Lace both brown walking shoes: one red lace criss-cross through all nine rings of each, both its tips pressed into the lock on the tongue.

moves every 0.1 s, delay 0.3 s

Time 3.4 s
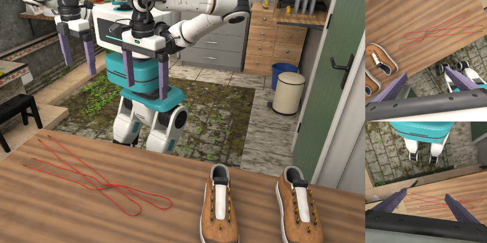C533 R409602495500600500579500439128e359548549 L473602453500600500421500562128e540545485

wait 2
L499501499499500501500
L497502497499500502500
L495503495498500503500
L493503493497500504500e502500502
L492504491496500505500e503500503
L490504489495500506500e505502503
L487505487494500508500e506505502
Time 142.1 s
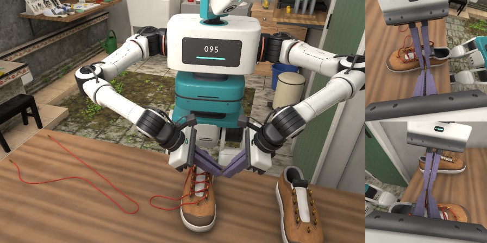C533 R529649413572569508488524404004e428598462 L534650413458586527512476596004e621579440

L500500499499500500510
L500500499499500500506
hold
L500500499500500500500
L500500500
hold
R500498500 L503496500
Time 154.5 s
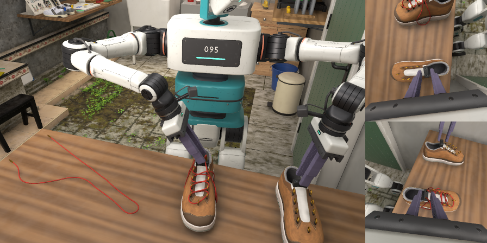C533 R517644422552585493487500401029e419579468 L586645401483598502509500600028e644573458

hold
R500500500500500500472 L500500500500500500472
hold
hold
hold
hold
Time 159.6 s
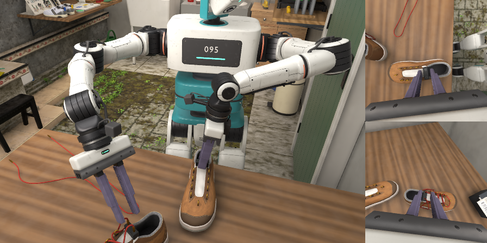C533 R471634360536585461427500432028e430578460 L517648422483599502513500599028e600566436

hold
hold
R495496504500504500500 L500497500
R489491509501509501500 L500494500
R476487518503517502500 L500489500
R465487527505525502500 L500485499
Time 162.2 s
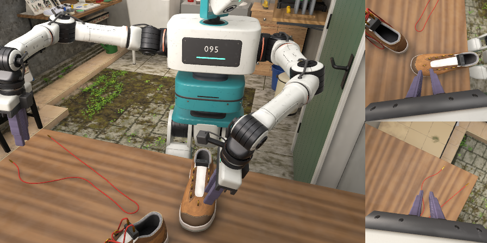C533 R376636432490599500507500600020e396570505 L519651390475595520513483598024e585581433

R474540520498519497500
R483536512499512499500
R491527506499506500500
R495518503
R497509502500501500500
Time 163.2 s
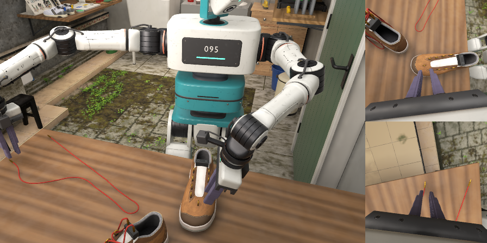C533 R353664449500600500560500580020e393581510 L519651390475595520513483598024e585581433

hold
R497505500500499500496
R494510500500497500500
R494514499500496500500 L500500500
R495515499
R497515500500498501500
R498514500
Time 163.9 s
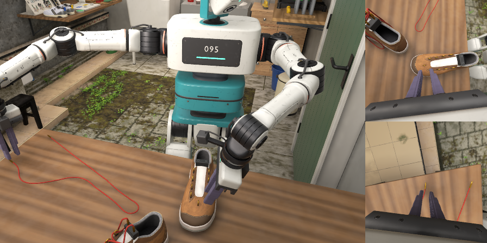C533 R352666449500600500558500581020e393582509 L519651390475595520513483598024e585581433

R500510499
R500505499
R500502500
hold
R500501501500500500491 L500500500
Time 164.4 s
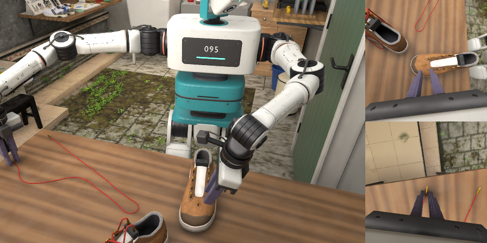C533 R350674448500600500555500583016e394585506 L519651390475595520513483598024e585581433

hold
hold
hold
hold
R499501499500500500497
hold
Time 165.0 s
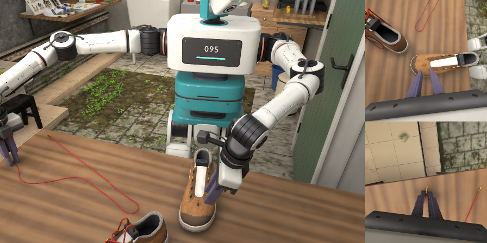C533 R350674449500600500555500583005e394585506 L519650390475595520513483598024e585581433

hold
R500501500499500500509
hold
hold
hold
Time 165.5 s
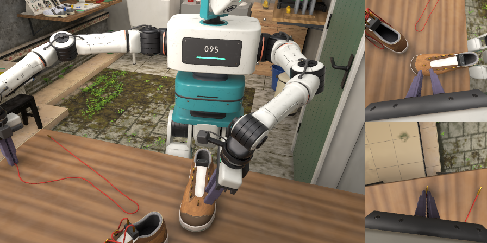C533 R350674449500600500555500583004e394585505 L519650390475595520513483598024e585581433

hold
hold
hold
hold
hold
R502493499500499500500 L500497500501499501500
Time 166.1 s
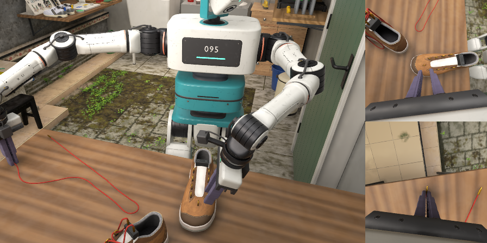C533 R350674449500600499555501583005e394585506 L519650390475595520513483598024e585581433

R505483498500497500500 L500495500501499502500
R513469495500492500500 L501499499500500502500
R521459492500486501500 L501506499500500503500
R533457488500478502500 L501510500
R543460484500471502500 L501509500
R550466481500466502500
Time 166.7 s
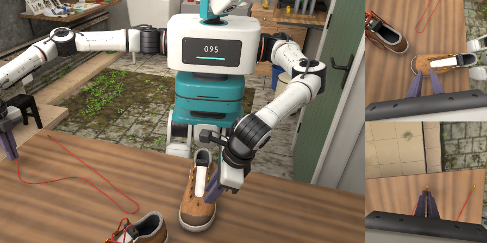C533 R354664447499600499548501588005e393582509 L519650390473594520513483598024e586581433

R555473480499463501500
R558479479498462501500e502490497
R560482479498461501500e503488491 L500500500
R560485478498460501500
R561490478498459500500
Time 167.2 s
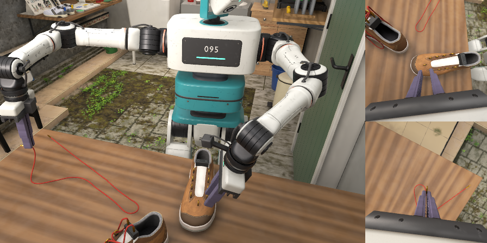C533 R379645438496600496490504599005e392578515 L520653390471594521513483598024e588583433

R561493477497459499500
R562494477497459499500
R562496477497459499500
R561498477497459498500e512490471
R561499477497459497500
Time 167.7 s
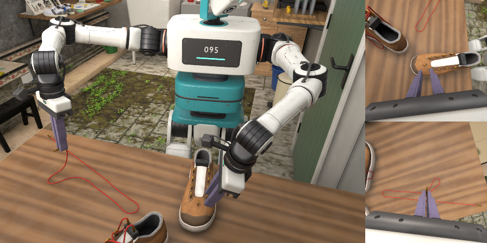C533 R412639426500599489424507564005e395573508 L520653390471594520513483598024e588583433

R561500477497459497500
R561503477497459497500
R561504477497459497500
R561506477498459497500e531503458
R560508477499459497500e537505457
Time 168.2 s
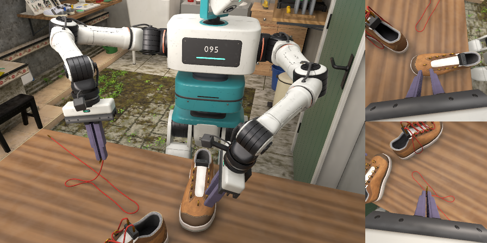C533 R446638414512599489401511492005e403568490 L520653390471594520513483598024e588583433

R560510477499460496500e542510458
R559513478499460496500
R556517479499462497500
R552520480499465497500
R542522484499471498500
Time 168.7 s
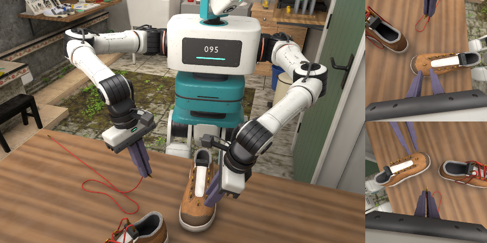C533 R479643402523597501436516425005e422571467 L520653390471594520513483598024e588583433

R530523488500479499500
R517518493500488499500 L500500500
R509513496499494499500
R503506498
hold
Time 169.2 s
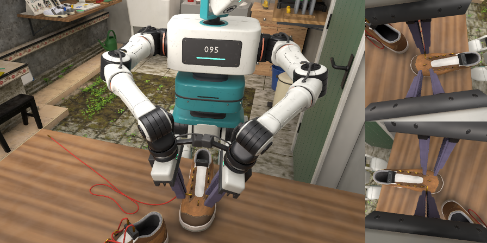C533 R502654393523596515484519403005e452582451 L520653390471594520513483598024e588583433

hold
hold
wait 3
R500503499500499500500 L499501500500500500486
R501505499 L497502501
R503507500500499501500 L496503501
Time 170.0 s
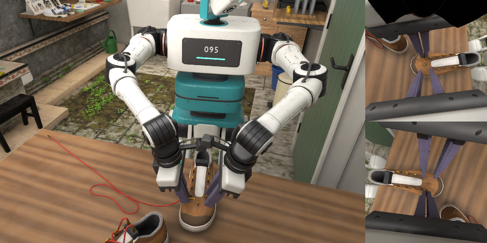C533 R504656393523596514487518402005e455584450 L520653390471594520513483598024e588583433

R503506500 L496503501
R502505499 L497502501
R501504499 L498502501
R504502499500499500500 L498504501
R507500499 L498507501
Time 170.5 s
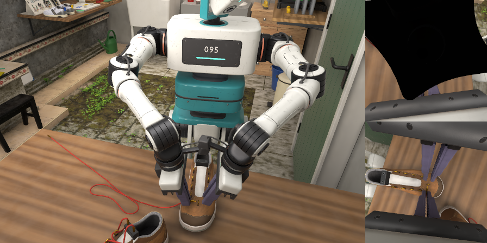C533 R505659393522596515489518402005e457586450 L518654390471594520513483598010e587583433

R509499499 L498509501
R509498499 L498509501
R507499499 L498508501
R505499499 L499505500
hold
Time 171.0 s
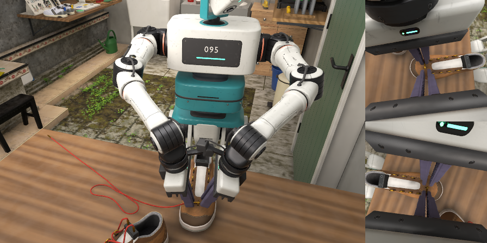C533 R508659392522596515490518402005e460587449 L517657391471594521513483598010e586585433

hold
L499500500500500501490
hold
hold
hold
hold
